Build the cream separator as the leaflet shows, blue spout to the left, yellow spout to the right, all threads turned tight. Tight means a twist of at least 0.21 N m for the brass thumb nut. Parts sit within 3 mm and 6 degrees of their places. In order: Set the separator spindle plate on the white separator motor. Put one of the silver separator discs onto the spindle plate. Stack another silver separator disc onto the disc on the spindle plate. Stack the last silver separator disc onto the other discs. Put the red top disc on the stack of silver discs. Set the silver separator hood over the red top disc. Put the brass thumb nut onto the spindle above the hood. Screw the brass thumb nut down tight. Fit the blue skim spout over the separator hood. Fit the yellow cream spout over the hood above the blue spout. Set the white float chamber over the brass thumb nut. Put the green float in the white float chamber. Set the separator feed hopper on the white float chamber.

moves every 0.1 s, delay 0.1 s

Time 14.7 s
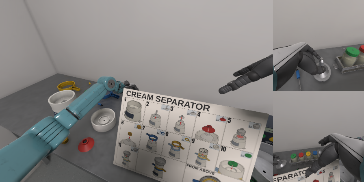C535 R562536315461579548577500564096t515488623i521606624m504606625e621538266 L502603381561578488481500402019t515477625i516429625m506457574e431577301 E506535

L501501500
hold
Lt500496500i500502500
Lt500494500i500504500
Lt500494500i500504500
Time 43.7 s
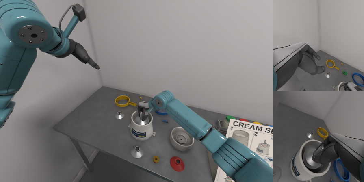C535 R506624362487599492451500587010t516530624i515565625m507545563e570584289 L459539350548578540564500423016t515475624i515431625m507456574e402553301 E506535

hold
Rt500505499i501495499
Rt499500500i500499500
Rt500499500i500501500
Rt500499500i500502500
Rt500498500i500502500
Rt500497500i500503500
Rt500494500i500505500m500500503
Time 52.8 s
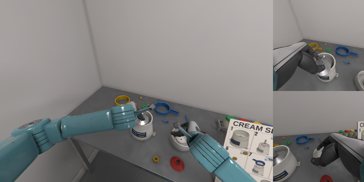C535 R546611331461579547577500563022t515521624i515572625m506544575e597605251 L505601347548584525545500411011t516472624i515435625m507455563e422578301 E506535

R500500500 L503499537501497500500
L500507525501498500500
L499507512
L499503504500499500500
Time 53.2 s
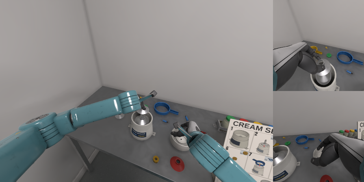C535 R546611331461579547577500563022t515521624i515572625m506544575e597605251 L506601361546584527548501413011t516472624i515435625m507455563e428575304 E506535

L500501500
hold
hold
hold
L500510501501500501500
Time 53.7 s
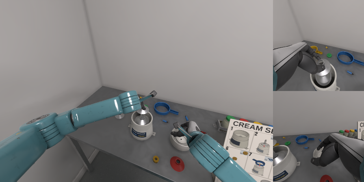C535 R546611331461579547577500563022t515521624i515572625m506544575e597605251 L506601361546584527549501413011t516472624i515435625m507455563e428576304 E506535

L500520502502500501500
L500526501
L499528500e499510495
L499528500
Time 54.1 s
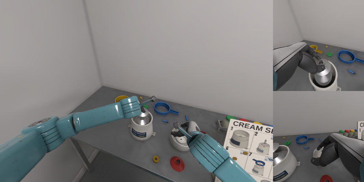C535 R546611331461579547577500563022t515521624i515572625m506544575e597605251 L506608362546584528549503413011t516472624i515435625m507455563e428579302 E506535

L500526500
L500520500
L500514500
L500509500
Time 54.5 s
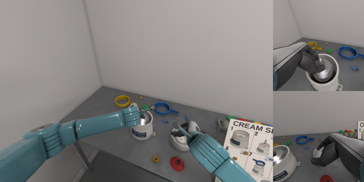C535 R546611331461579547577500563022t515521624i515572625m506544575e597605251 L506619362546584528549503413011t516472624i515435625m507455563e428583300 E506535

L500506500
L500503500
hold
hold
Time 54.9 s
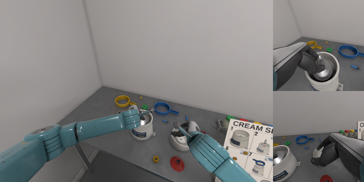C535 R546611331461579547577500563022t515521624i515572625m506544575e597605251 L506622362546584528549503413011t516472624i515435625m507455563e428584299 E506535

L500502500500500501500t500494499i501506499
Lt499500500i500500501
Lt500501500i500499500
L500501500t500502500i500499500
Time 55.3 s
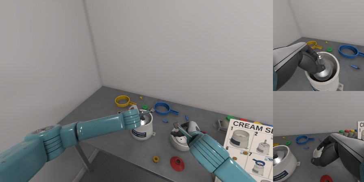C535 R546611331461579547577500563022t515521624i515572625m506544575e597605251 L506622362545585528549503413014t516473624i515434626m507455563e428584299 E506535

Lt500502500i500498499
Lt500503500i500497500
Lt499506500i500494500m500501504
Lt499505500i500495500m500501507
Lt499503500i500497500m500502507
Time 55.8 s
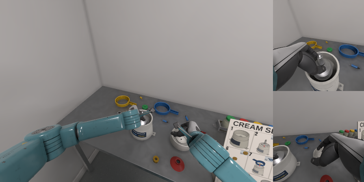C535 R546611331461579547577500563022t515521624i515572625m506544575e597605251 L506622362545585528549503413020t516478624i515429626m507456566e429584299 E506535

Lm499500506
Lm499500504
hold
Lt500499500
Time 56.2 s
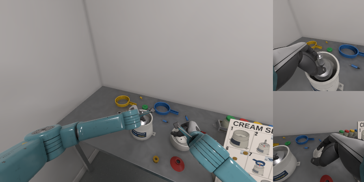C535 R546611331461579547577500563022t515521624i515572625m506544575e597605251 L506622362545585528549503413022t515479624i515427626m506457574e429584299 E506535

Lm500500501
hold
L497494498
L491484495
L480479497500498499500t500503500i500497500e480490502
L468482504500496499500e473489499
L460492513500494498500e472493495
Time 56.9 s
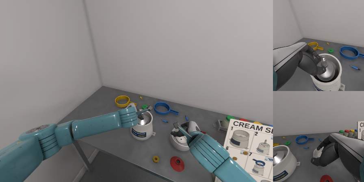C535 R546611331461579547577501563022t515521624i515572625m506544575e597605251 L502616361545584529550503413022t515479624i515427626m506457574e424582300 E506535

L458505521501492497500e474498492
L457516525501491497500
L458521526501491498500
L459523525501490497500
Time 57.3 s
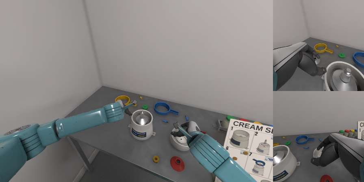C535 R546611331461579547577501563022t515521624i515572625m506544575e597605251 L484617368545582535559502419025t515481624i515424626m506457574e413581297 E506535

L461525524502490497500
L464528524502490497500e496505494
L469530523502491498500
L479527521502493498500
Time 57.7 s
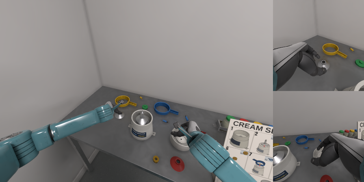C535 R546611331461579547577500563022t515521624i515572625m506544575e597605251 L467628379543580543570500429025t515481624i515424626m506457574e409584293 E506535

L491524516501495499500
L499517510500497500500
L501507504500498500500
L500501501
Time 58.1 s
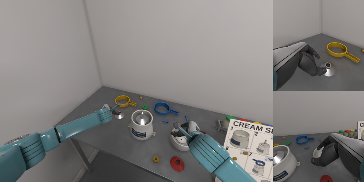C535 R546611331461579547577500563022t515521624i515572625m506544575e597605251 L461638386541578547575500434025t515481624i515424626m506457574e414587293 E506535

L500500500
hold
L502503502
L505509506
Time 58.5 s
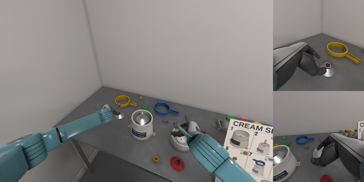C535 R546611331461579547577500563022t515521624i515572625m506544575e597605251 L461639387540578547576500435025t515481624i515424626m506457574e415587293 E506535

L508514509
L509516510
L508515509
L506511507
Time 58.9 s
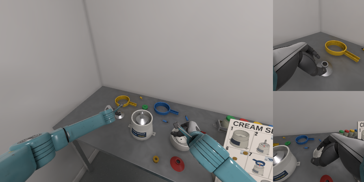C535 R546611331461579547577500563022t515521624i515572625m506544575e597605251 L464644390540578547576500435025t515481624i515424626m506457574e421588295 E506535

L505508505
L504506503
L502504502
hold
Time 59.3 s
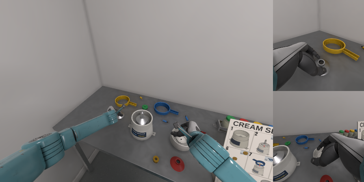C535 R546611331461579547577500563022t515521624i515572625m506544575e597605251 L466648393540578547576500435025t515481624i515424626m506457574e427589296 E506535

hold
hold
Lt500494500i500506500
hold
Li500506500
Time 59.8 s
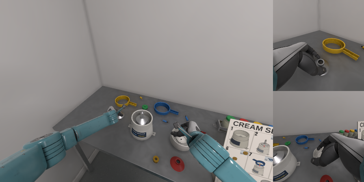C535 R546611331461579547577500563022t515521624i515572625m506544575e597605251 L467648393540578547576500435022t515479624i515427626m506457574e428589296 E506535

Lt500495500i500506500
Lt500496500i500506500
Lt500496500i500506500
Lt499500500i500502500
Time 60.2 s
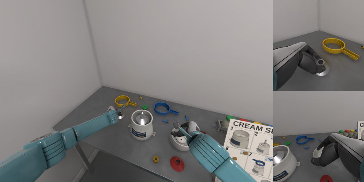C535 R546611331461579547577500563022t515521624i515572625m506544575e597605251 L467648393540578547576500435013t515473625i516433626m506457574e428589296 E506535

Lt500496499i500505498m500500499
Lt500493498i500507498m500500497
hold
Lt501492498m500500497
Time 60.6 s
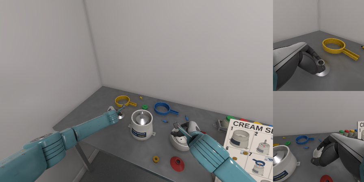C535 R546611331461579547577500563022t515521624i515572625m506544575e597605251 L467648393540578547576500435012t515473624i515435625m506457572e428589296 E506535

Li501507498m500500497
Lm500500497
Lm500500497
L500501500500501500500
Lt501491498i501508498m500499498
L500501500500500500500t501490498i501509498m500499498
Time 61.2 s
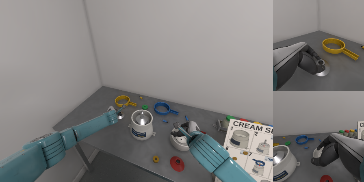C535 R546611331461579547577500563022t515521624i515572625m506544575e597605251 L466648393541578547576500435012t515473624i516436625m506456567e428589296 E506535

Lt501489497
Lt501488497i501510497m500500498
L500494500
L501483499i502512496m500500498e490492503
L506469497500502499500t500490498i501510498e483489504
L512460491500504500500t500494499i500506499e480488503
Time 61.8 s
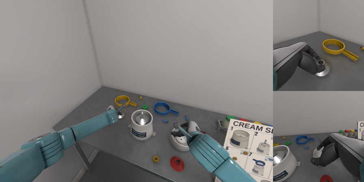C535 R546611331461579547577501563022t515521624i515572625m506544575e597605251 L467645392540578547576500435011t515472624i516437625m506455564e426588296 E506535

L517456487500506500500i500505499e481487503
L520455484500508500500t501493498i501507498
L522457482500508500500t501492498i501508498
L525459481500508500500t501490497i502509497
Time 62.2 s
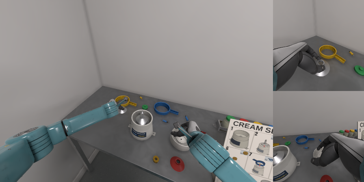C535 R546611331461579547577500563022t515521624i515572625m506544575e597605251 L473627387544578544570501429011t515472624i515436626m506455563e418583297 E506535

L527461480500508500500i502510497
L529464477500508500500t501488497i502511496e500488507
L531467475500508500500m500499499e504488508
L533471474500507500500i501511497e509491507
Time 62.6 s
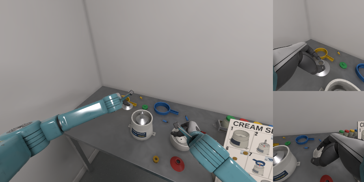C535 R546611331461579547577500563022t515521624i515572625m506544575e597605251 L485610378549578539562501421011t515472624i516437625m506455563e416578299 E506535

L535478473500507500500t501490498i501509498e513496506
L535486473499507500500t500494499i500506499e515499506
L530495476499506500500t500495499i500505499m500501501e514502504
L522503483500505500500m500501502e511504501
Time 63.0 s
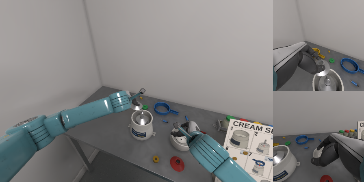C535 R546611331461579547577500563022t515521624i515572625m506544575e597605251 L500600367552578534553501415012t515472624i515436625m506455563e421576302 E506535

L513506490m500501503
L506504495
hold
hold
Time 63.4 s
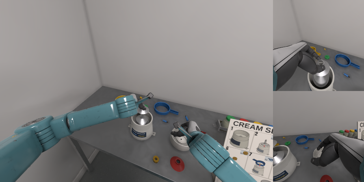C535 R546611331461579547577500563022t515521624i515572625m506544575e597605251 L507601361554578531549501413011t515472624i515436626m506456565e425577302 E506535

hold
L498509502502500498500
L497518502503500497500
L498524501503500498500
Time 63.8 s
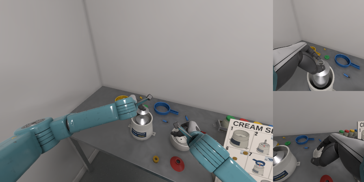C535 R546611331461579547577501563022t515521624i515572625m506544575e597605251 L506604362555577533549502413011t515472624i515436626m506456565e424578302 E506535

L500526501
L501526500e500508495
L500522500
L499516500
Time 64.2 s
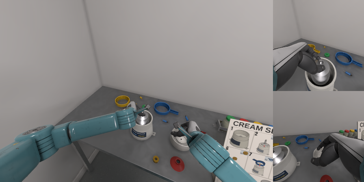C535 R546611331461579547577500563022t515521624i515572625m506544575e597605251 L506614362556576534549503413011t515472624i515436626m506456565e423584299 E506535

L500512500
L500509500
L500506500
hold
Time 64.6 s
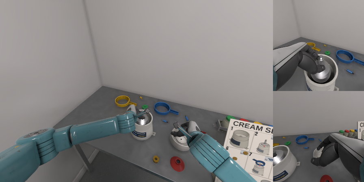C535 R546611331461579547577500563022t515521624i515572625m506544575e597605251 L506619362556575534549503413011t515472624i515436626m506456565e423586297 E506535

Lt500494499i501507498
Lt500492498i501508498m500500499
L500502500t500491498i501509497
Lt500493498i501507498
Lt500498500i500502500
Lt500501500i500499500m500500501
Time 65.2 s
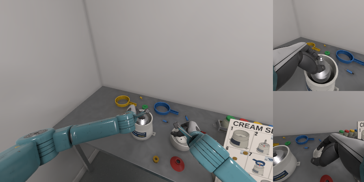C535 R546611331461579547577500563022t515521624i515572625m506544575e597605251 L506619362556575534549503413011t515473624i515436625m506456564e423586297 E506535

Lt500502500i500499500
Lt500502500i500498500
Lt500503500i500497500
Lt499506500i500493500m500500501
Lt499507500i500492500m500502503
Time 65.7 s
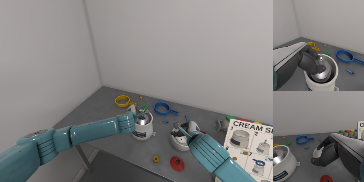C535 R546611331461579547577500563022t515521624i515572625m506544575e597605251 L506620362556576534549503413016t516476624i515433626m506456565e423586297 E506535

Lt499504500i500495500m500500506
Lt499500500i500499500m500500506
Lt500498500m500499505
Lm500500503
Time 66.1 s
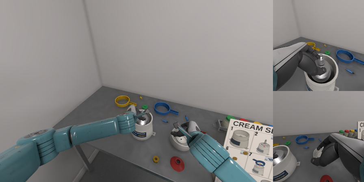C535 R546611331461579547577500563022t515521624i515572625m506544575e597605251 L506620362556576534549503413023t515480624i515427626m506457572e424586297 E506535

hold
hold
Lm500500501 E491503
E468513
E436527
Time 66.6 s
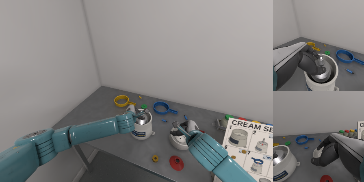C535 R544611332460579547576500565022t515521624i515572625m506544575e597605253 L503620362555576535551503414022t515479624i515427626m506457574e422586295 E505535

E404540
E384548
E379550
E392545
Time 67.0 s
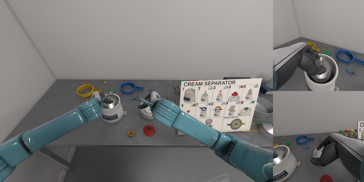C545 R499608343444579526543500590022t515521624i515572625m506544575e579602292 L450616354536576555581503442022t515479624i515427626m506457574e403583260 E481545

E420533
hold
hold
hold
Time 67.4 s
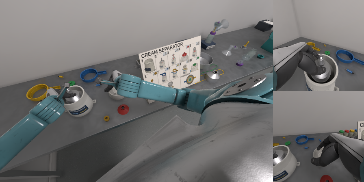C553 R463605338439579507511500599022t515521624i515572625m506544575e555600316 L413614332516576563596503472022t515479624i515427626m506457574e399580228 E462553

hold
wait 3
R509504495500501499500t500497500i500503500 L498491492
R519508490500503498500 L496482483
R528515485499505497500 L494478472499499500500
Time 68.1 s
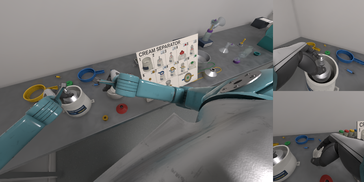C554 R463606336439579506511500599022t515521624i515573625m506544575e556600316 L411613329515576564596503473022t515479624i515427626m506457574e399580225 E461554

R533521483499506496500 L494480463498497499500e484491475
R534527483499506495500 L494488456498494499500e486494471
R532530483499506495500 L495497452498492499500e489498469
R526533485499506496500 L495502452497492499500
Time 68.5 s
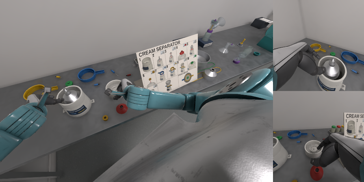C554 R477615330444582510519501598026t515519624i515575625m506544575e567601310 L409605314513576563597502478022t515479624i515427626m506457574e392577215 E461554

R519533489499506496500e516501487 L496503456497493499500
R508529494e506502492 L497503465498494499500
R499523498500502498500e498504494 L497502475498496499500
R497513500 L498501487499498500500
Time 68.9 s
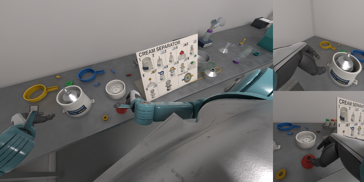C554 R485628326449585513526501597026t515519624i515575625m506544575e574602304 L407605296507578562599500488022t515479624i515427626m506457574e390577203 E461554

hold
hold
hold
hold
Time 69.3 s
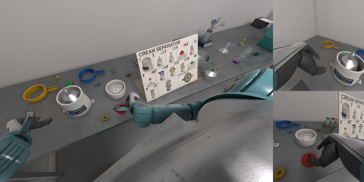C554 R484631325450586514527500596026t515519624i515575625m506544575e573603303 L407606292506579561599500490022t515479624i515427626m506457574e389577200 E461554

R495506502
R491513504
R489518504
R490518504500501500500
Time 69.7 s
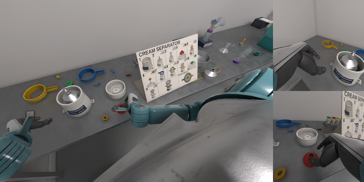C554 R482635326450586514527500596026t515519624i515575625m506544575e572603303 L407606293506579561599500490022t515479624i515427626m506457574e389577200 E461554

R492515503
R494511502
R495508501
R497506500
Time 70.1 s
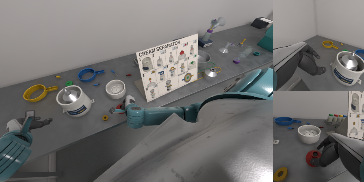C554 R479641328450586514528500596026t515519624i515575625m506544575e569605301 L407606293506579561599500490022t515479624i515427626m506457574e389577200 E461554

R499503500
R500501500
hold
Rt500506500i500496500
hold
Ri500496500
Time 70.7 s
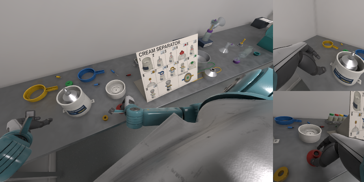C554 R478642328450586514528500596024t515520624i515575625m506544575e568606301 L407606293506579561599500490022t515479624i515427626m506457574e389577200 E461554

Rt500504500i500496500
Rt500504500i500496500
Rt500504500i500496500
Rt500504500i500496500
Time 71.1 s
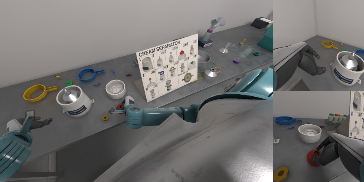C554 R478642328450586514528500596015t515527624i515569625m506543575e568606301 L407606293506579561599500490022t515479624i515427626m506457574e389577200 E461554

Rt500504500i500496500
Rt500504500i500495500
Rt500502499i500498499
Rt500506498i500494498m500500498
Rt500510497i501490497m500500497
Rt501511497i502489497m500500497
